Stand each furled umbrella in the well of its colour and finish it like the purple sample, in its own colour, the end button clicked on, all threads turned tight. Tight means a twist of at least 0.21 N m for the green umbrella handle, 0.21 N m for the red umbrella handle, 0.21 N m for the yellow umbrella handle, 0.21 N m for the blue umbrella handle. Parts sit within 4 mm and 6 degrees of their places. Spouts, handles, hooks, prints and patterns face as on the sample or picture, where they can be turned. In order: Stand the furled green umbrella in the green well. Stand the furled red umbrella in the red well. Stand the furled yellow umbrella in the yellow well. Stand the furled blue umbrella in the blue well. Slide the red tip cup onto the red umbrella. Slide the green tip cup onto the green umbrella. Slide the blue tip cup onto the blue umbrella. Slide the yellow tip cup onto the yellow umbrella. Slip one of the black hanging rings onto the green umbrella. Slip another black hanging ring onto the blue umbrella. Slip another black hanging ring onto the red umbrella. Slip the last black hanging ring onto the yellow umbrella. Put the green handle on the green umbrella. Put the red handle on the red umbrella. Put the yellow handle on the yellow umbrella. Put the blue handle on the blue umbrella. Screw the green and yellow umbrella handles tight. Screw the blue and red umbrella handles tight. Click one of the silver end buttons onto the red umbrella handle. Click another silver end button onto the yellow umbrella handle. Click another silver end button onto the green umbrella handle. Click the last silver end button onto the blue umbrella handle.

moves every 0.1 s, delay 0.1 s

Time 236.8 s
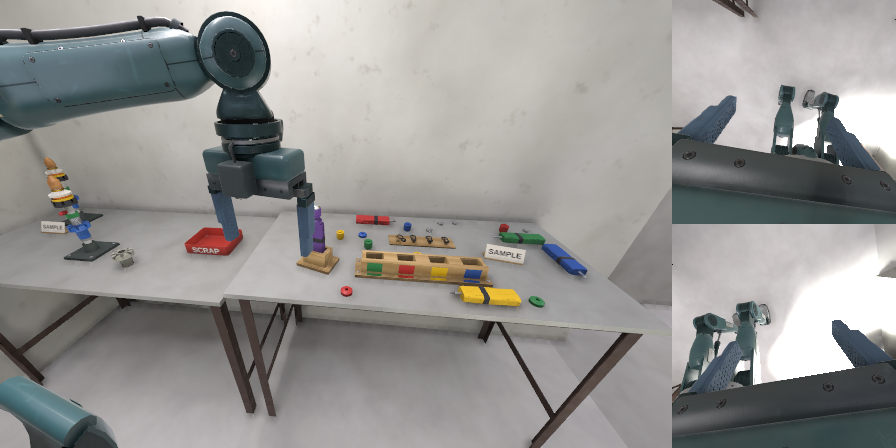C529 R609566251500600500595500468110e622527179 L477549321501600500595499468110e404507302 E519528

hold
B501499502
B505496507
B511491514
B517487522
B523482530
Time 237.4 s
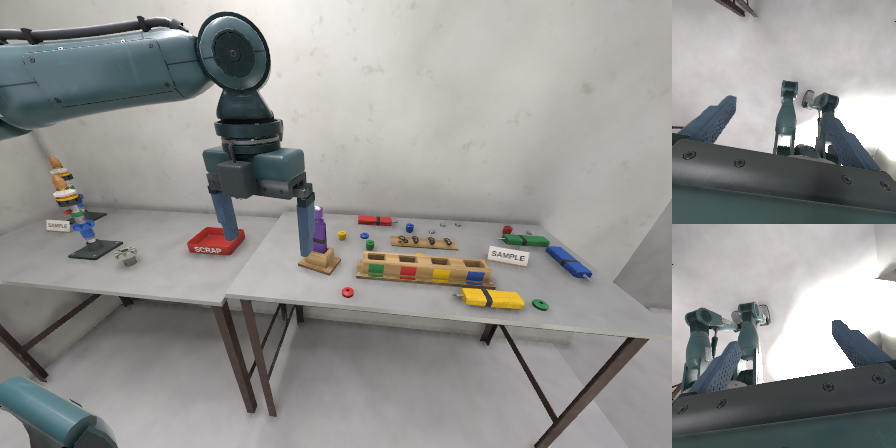C529 R609565251500600500595500468110e623528179 L477548322501600500595499468110e405507302 E519528

B528479536
B533475542
B537473547
B541470553
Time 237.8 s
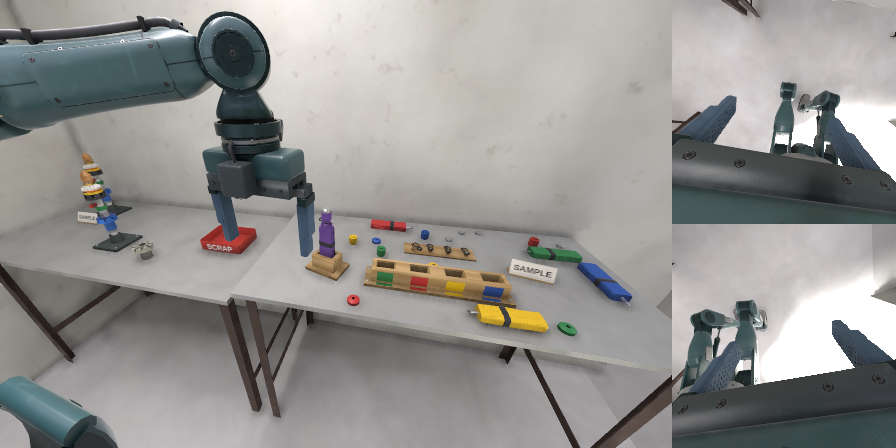C529 R609565251500600500595500468110e623527179 L477548321501600500595499468110e404507302 E519528

B545468557
B548465561
B549465562
B550464564
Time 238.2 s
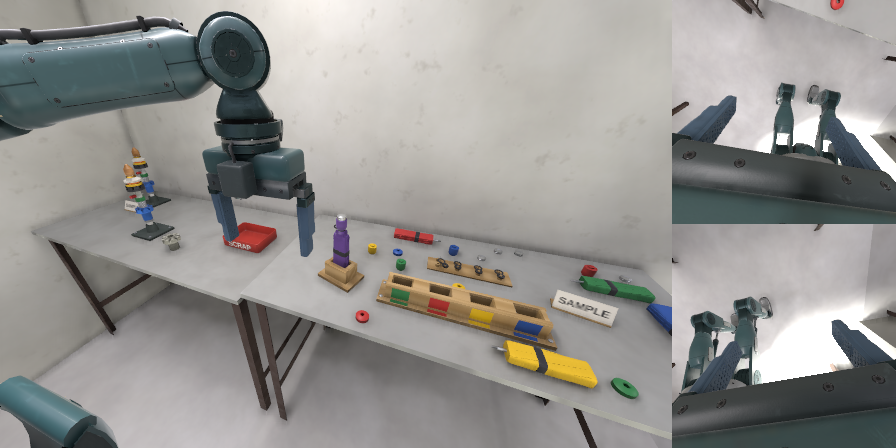C529 R609566251500600500595500468110e622528179 L477549321501600500595499468110e404507302 E519528

B551464565
B551463566
B551464565
B549465562
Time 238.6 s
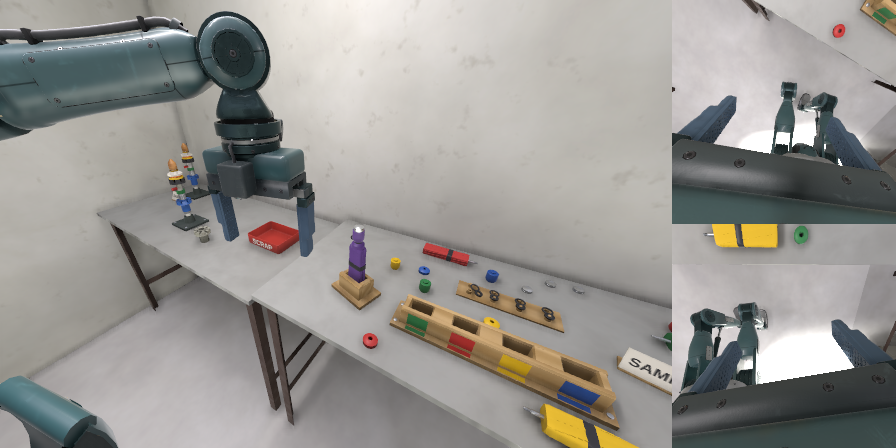C529 R609566251500600500595500468110e622528179 L477548321501600500595499468110e404507302 E519528

B547466560
B543468556
B540471551
B536473547
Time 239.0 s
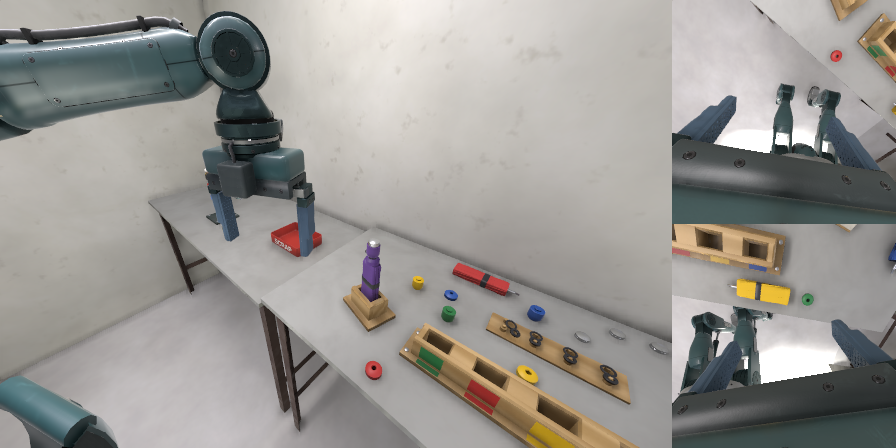C529 R609566251500600500595500468110e622527179 L477549321501600500595499468110e404507302 E519528

B532476542
B527479535
B522483528
B516487521
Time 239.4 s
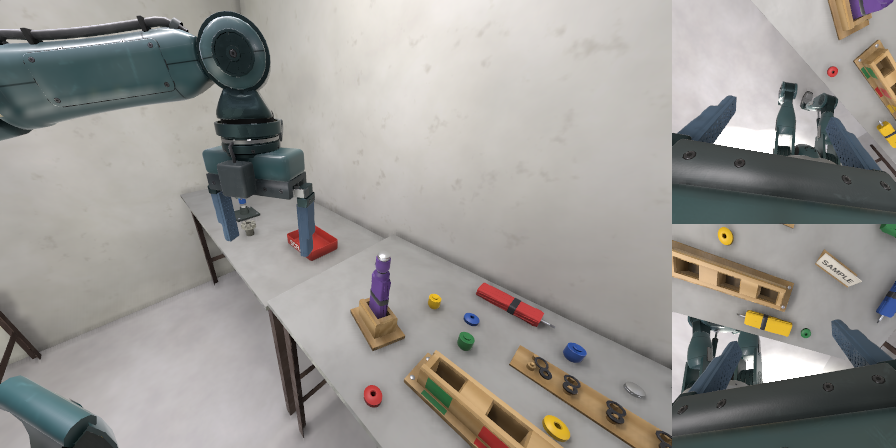C529 R609566251500600500595500468110e624527181 L477549321501600500595499468110e405507302 E519528

B511492515
hold
hold
hold
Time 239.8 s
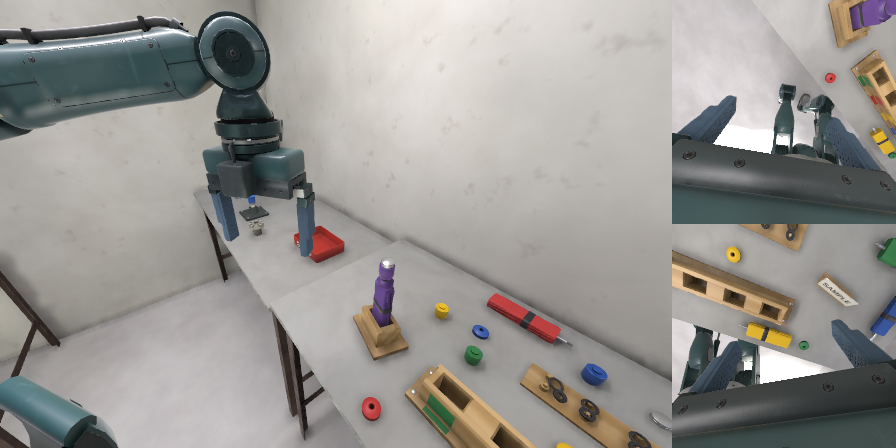C529 R609566251500600500595500468110e622527179 L477549321501600500595499468110e404507302 E519528

hold
hold
hold
hold
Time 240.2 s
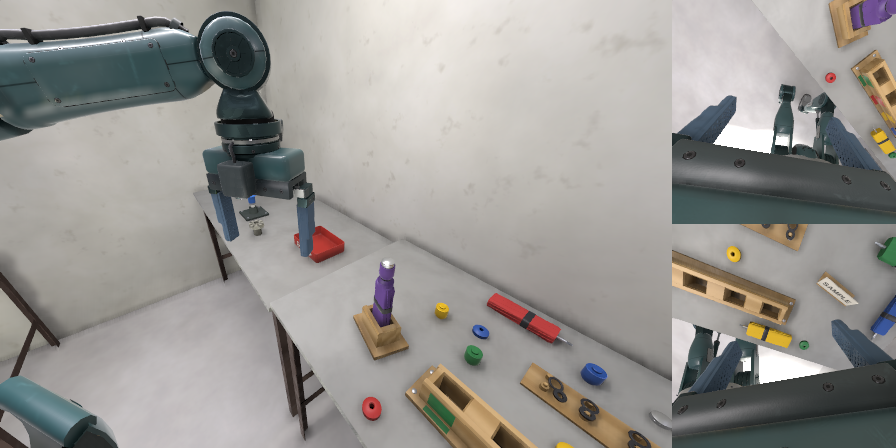C529 R609566251500600500595500468110e622527179 L477549321501600500595499468110e404507302 E519528

E495502
E474511
E442525
E408539
E385548
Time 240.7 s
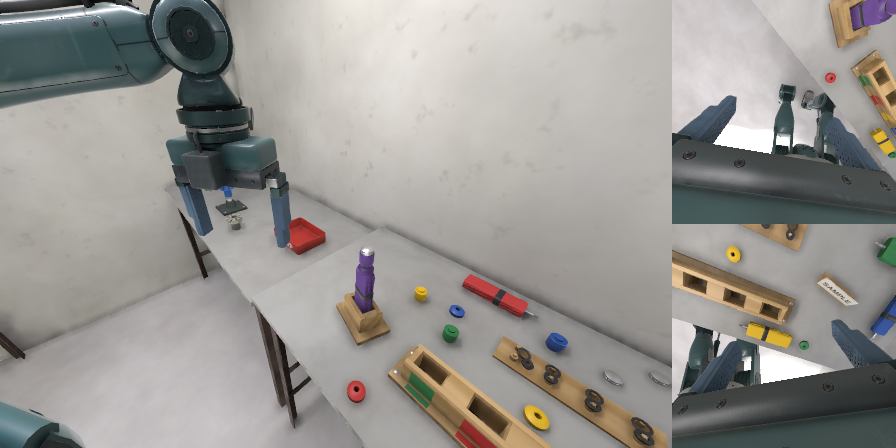C532 R605564266500600500598500481110e628526196 L465547318501600500598499480110e395506289 E511532

E381550
E396543
E428530
hold
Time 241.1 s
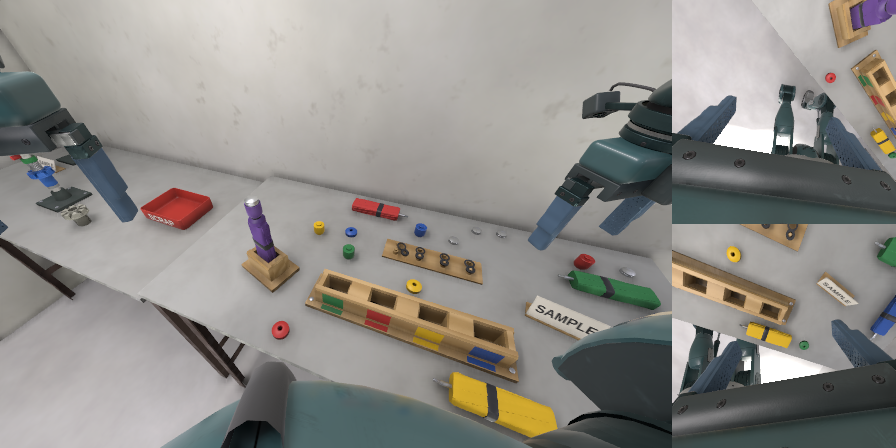C543 R576560311500600500596500527110e628522259 L427543294501600501596499527110e378501237 E484543

hold
hold
hold
hold
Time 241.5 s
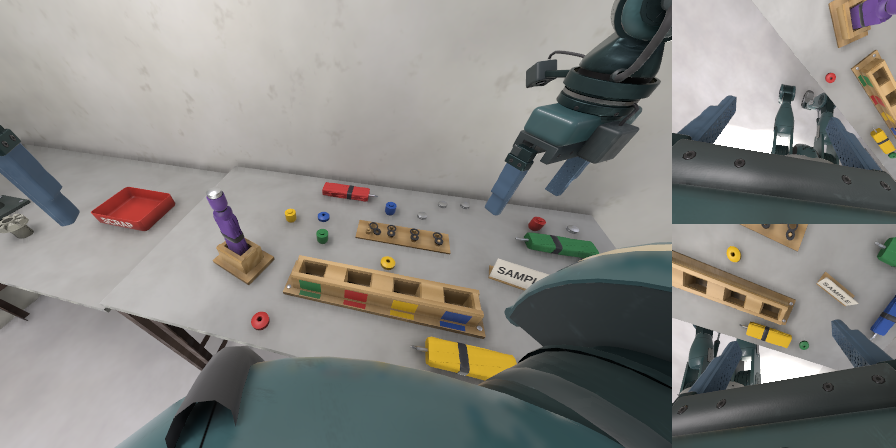C545 R568559318500600500593500536110e624521271 L421542287501600501593499536110e378500226 E479545

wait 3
R499502501500501501500
R499504502500501502500e501507502
R498506502499502503500e502512504
R496508503499502504500e502516506
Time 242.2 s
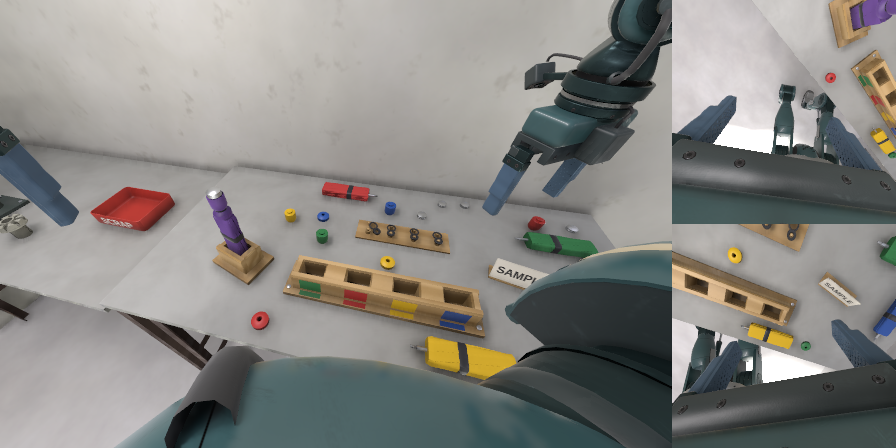C545 R567560318498600500594502535110e625522271 L421542287501600501593499536110e378500226 E479545

R494511505499503504500e501516508
R491513506498502505500e500518511
R488513507498502505500e500520513
R485513507498502505500e497521518
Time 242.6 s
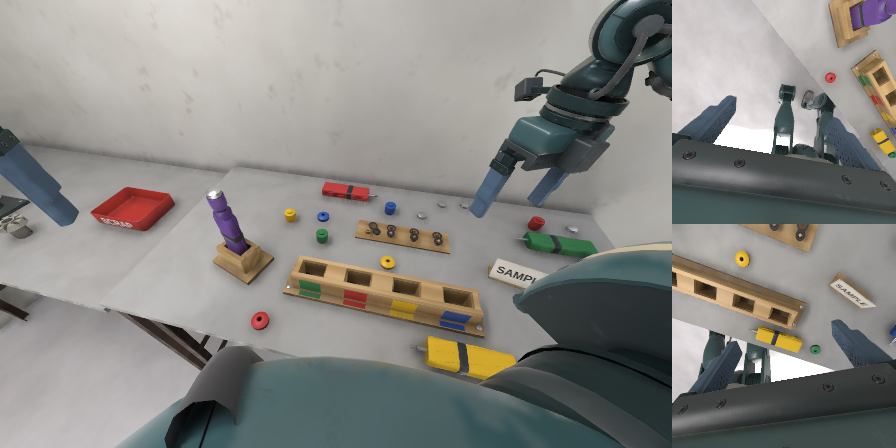C545 R564565320491600497594509532110e625529274 L421542287501600501593499536110e378500226 E479545

R482513508498501504500e496519520
R479513509498500503500e493516522
R478512508499499502500e491513524
R477510508499498501500e488511526
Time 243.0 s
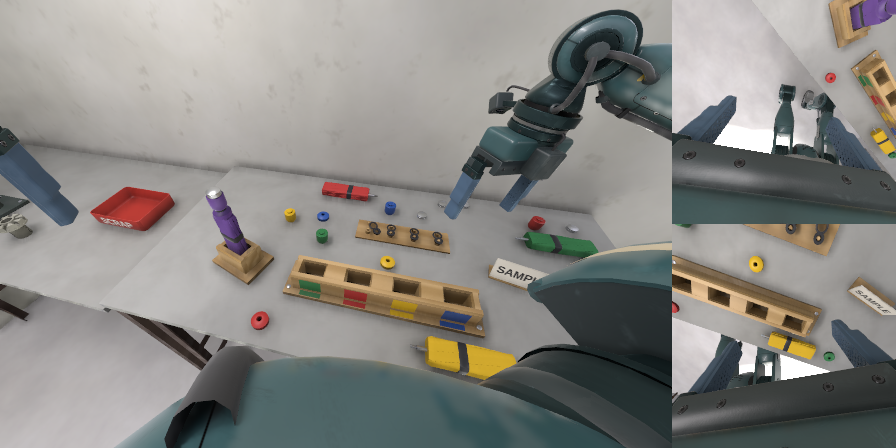C545 R557570323486599495594515530110e623536282 L421542287501600501593499536110e378500226 E479545

R477508508500498499500e487504525 Le500498500
R479507508501498497500e487498524 Le501499500
R479505508502498496500e484495523
R481503509502498495500e484492523
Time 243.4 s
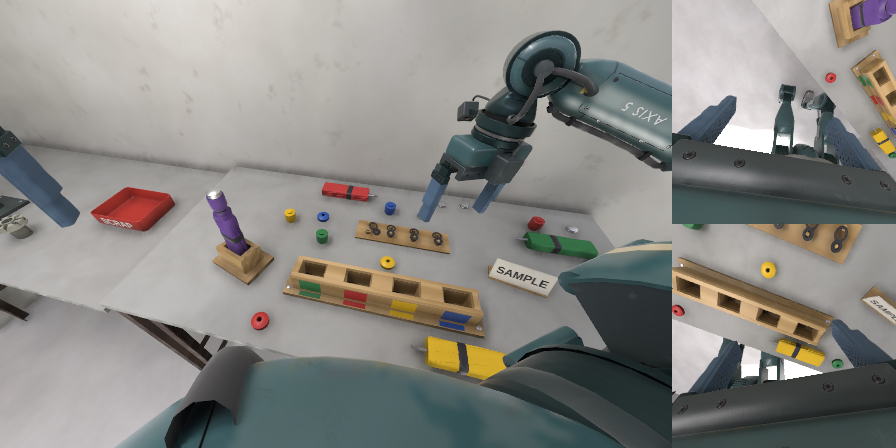C545 R548573326488599494593513533110e618539292 L421542287501600501593499536110e378500226 E479545

R486502507502499494500e486489519
R490502506503499495500e489491514
R492501505503499495500e490491512
R494500504502500496500e492491509
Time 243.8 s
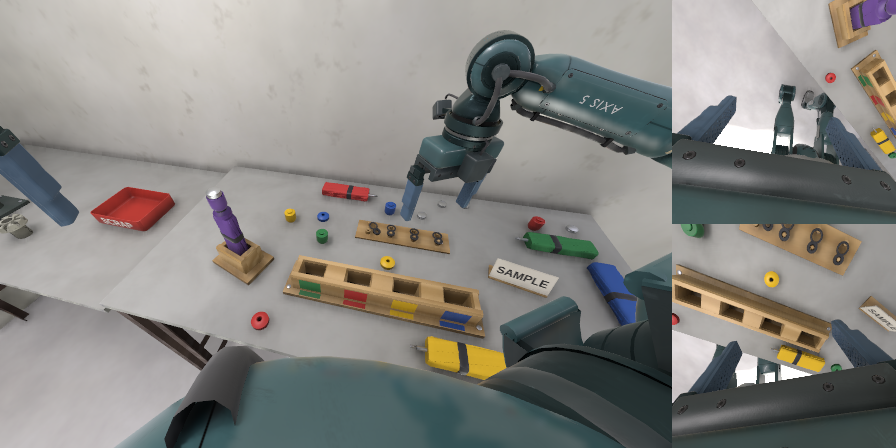C545 R542574329496600498593505535110e613535301 L421542287501600501593499536110e378500226 E479545

R497499504502500497500e494493506
R498500502501500498500e497494503
Re499497501
hold
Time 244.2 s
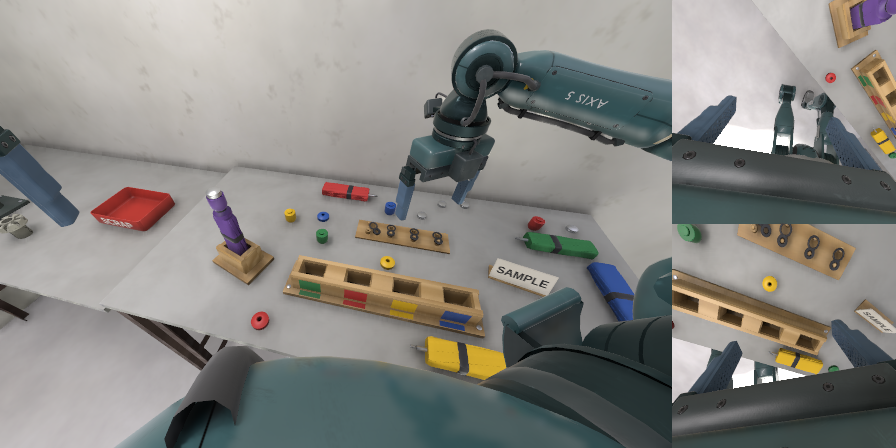C545 R541574330500600500594500535110e610532304 L421542287501600501593499536110e378500226 E479545

hold
R502500501500501500460
R506501502500502499460
R515503503500505498460
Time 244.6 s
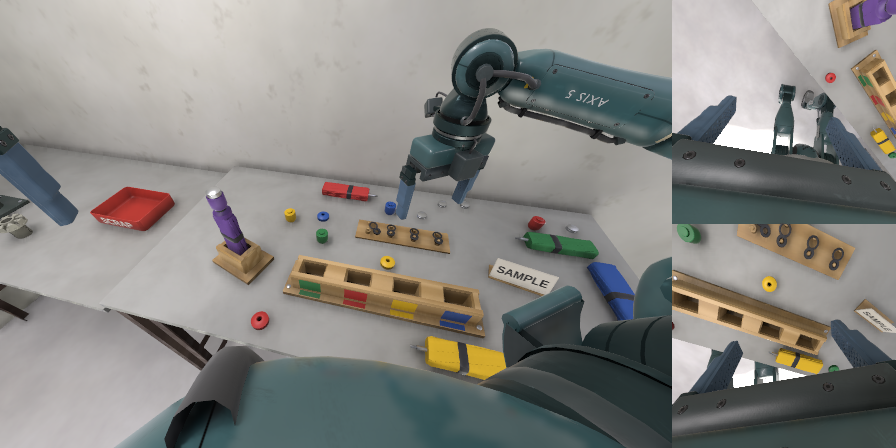C545 R541574331500600500594500535104e610532304 L421542287501600501593499536110e378500226 E479545

R526505505500510496463
R542508509499519493500
R555511512499526491500
R561513513501531489500
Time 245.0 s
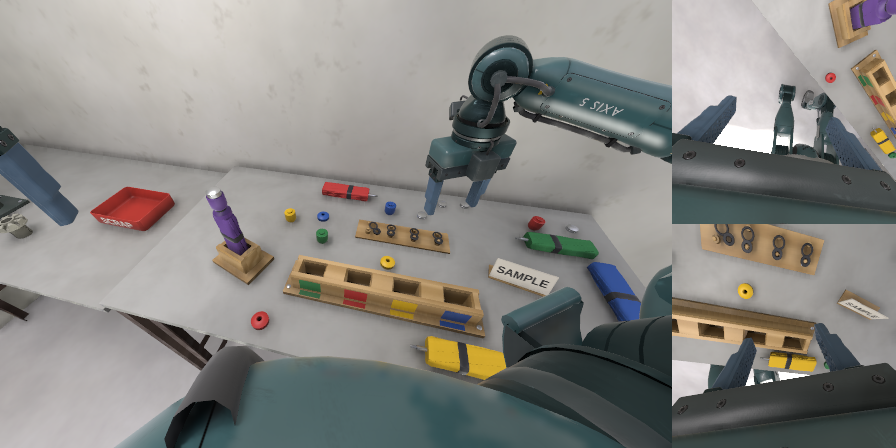C545 R555577334507600498599493516068e614534299 L421542287501600501593499536110e378500226 E479545

R560513512502534487500
R559513512504535485500
R559514512506536484500
R558514512508537483500
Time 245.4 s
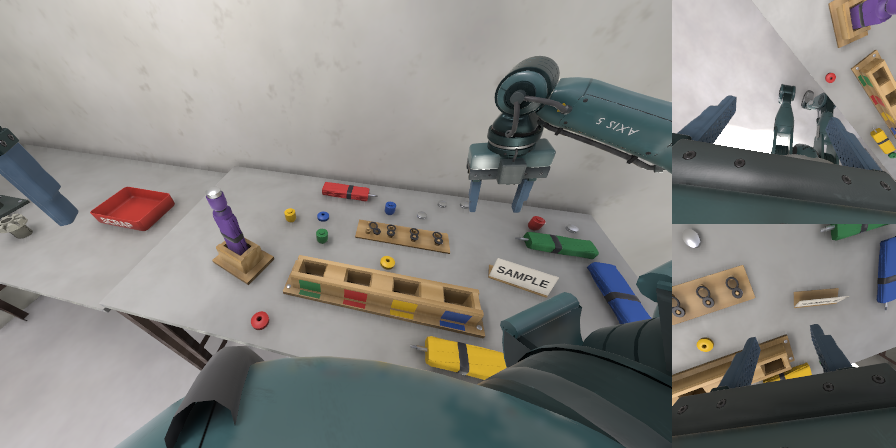C545 R580582339524597494591475468063e620538290 L421542287501600501593499536110e378500226 E479545

R557514512509537483500
R557516512511536482500
R557517512513535482500
R555518512515533482500
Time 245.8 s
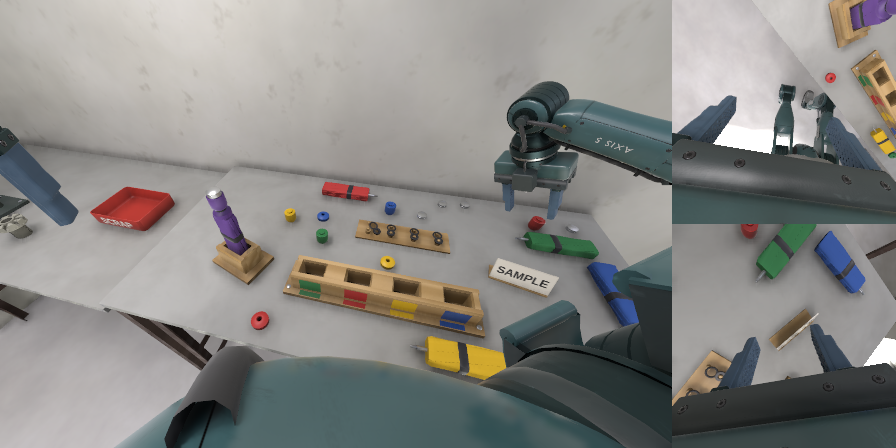C545 R604589344543590489555465424063e621540287 L421542287501600501593499536110e378500226 E479545

R555520513516532482500
R555524513517530482500
R554527513518528482500
R548532512517524484500
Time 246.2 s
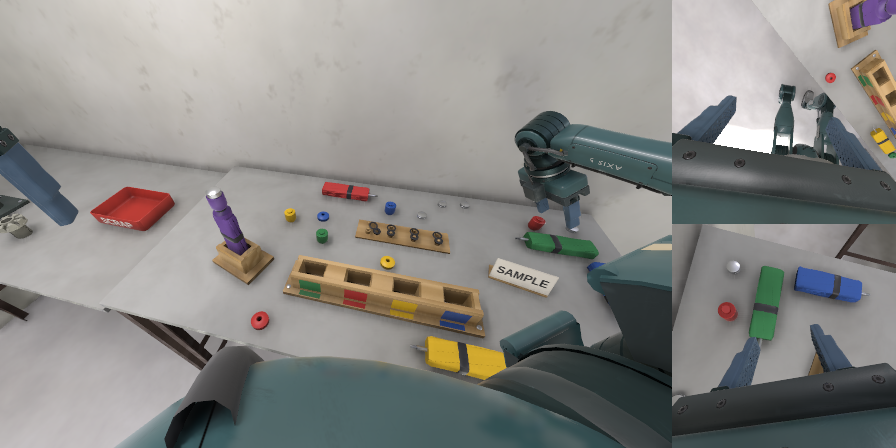C545 R627597348559580485507477403063e621540287 L421542287501600501593499536110e378500226 E479545

R540535511516520486500
R526531508512514489500e493503515
R512522505507508493500e494501512
R503513503504503497500e496500507
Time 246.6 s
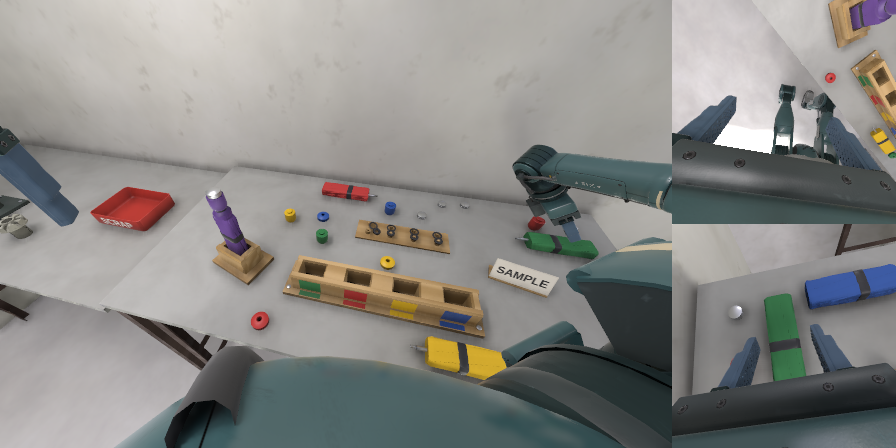C545 R641610351568571483479497402063e619543292 L421542287501600501593499536110e378500226 E479545

R501508502502501499500
R500503501
R499501500501500500500
hold
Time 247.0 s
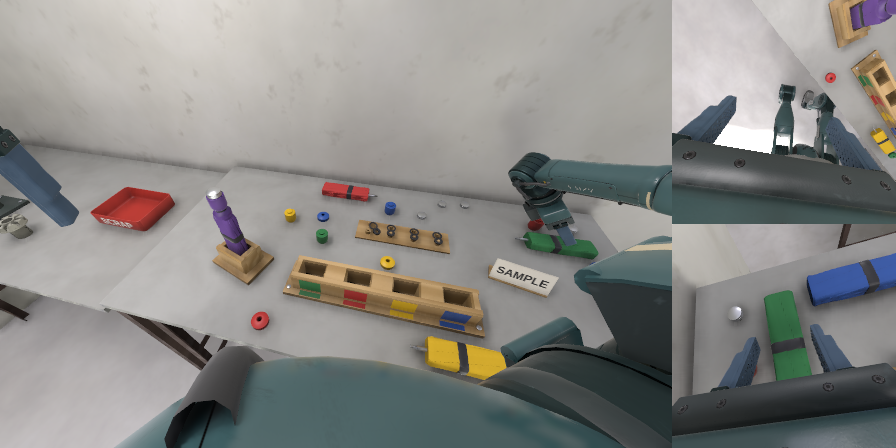C545 R642613352569570483477500403063e617543294 L421542287501600501593499536110e378500226 E479545

hold
R498507501
R496514502
R495522502499499500500
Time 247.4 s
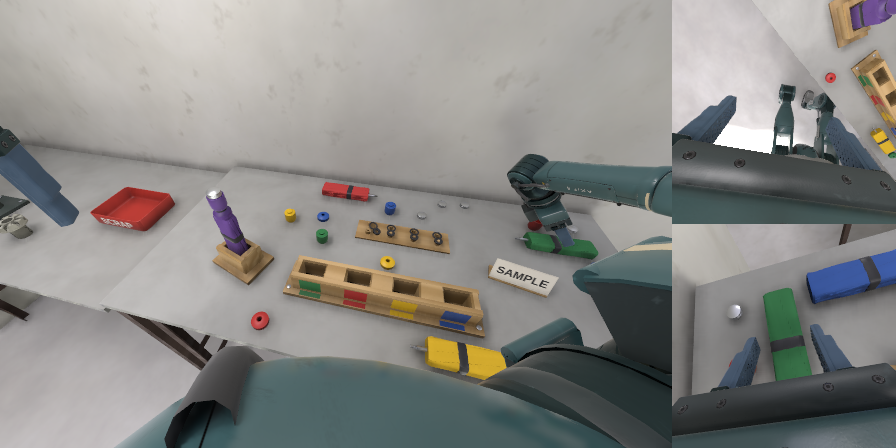C545 R641615352569570484477500403063e617543294 L421542287501600501593499536110e378500226 E479545

R496525502
R498522501
R500514501501500500460
R500506500501500500460
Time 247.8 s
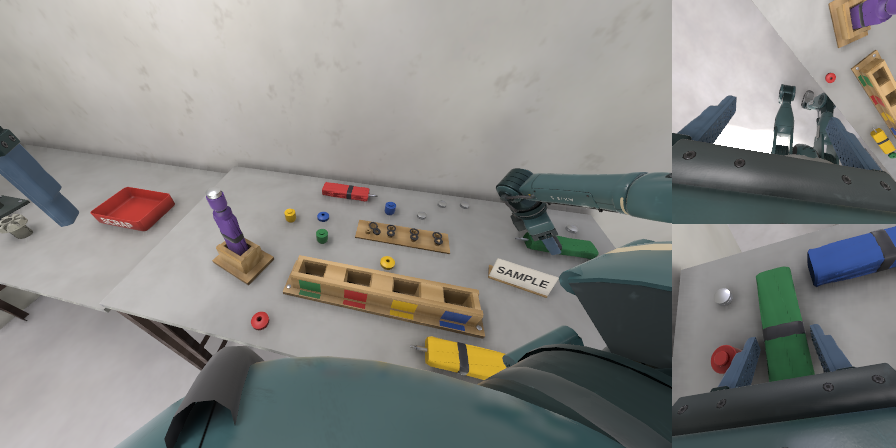C545 R640624352569570484478499403062e614545298 L421542287501600501593499536110e378500226 E479545

R500502500500500501460
R500501500500500501460
R500500500500500500490
R500494500500499500490
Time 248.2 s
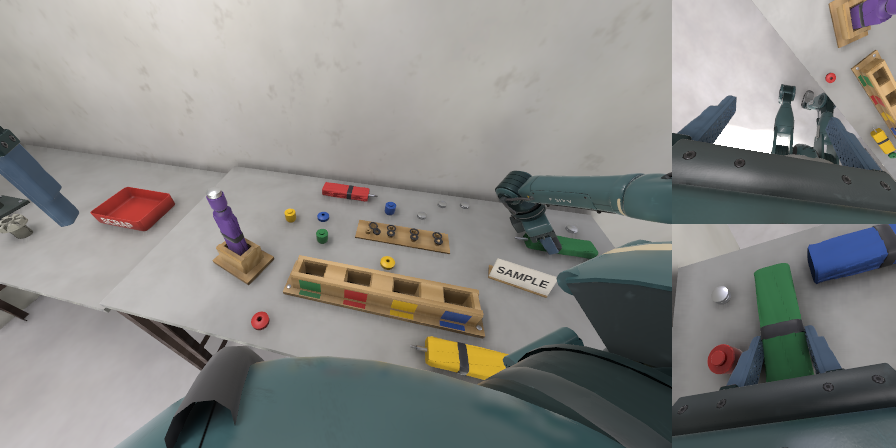C545 R640625353569570484477500403050e614545299 L421542287501600501593499536110e378500226 E479545

R498486499500500501490
R492474498504502501500
R482465497508504501500
R466463494513506502500
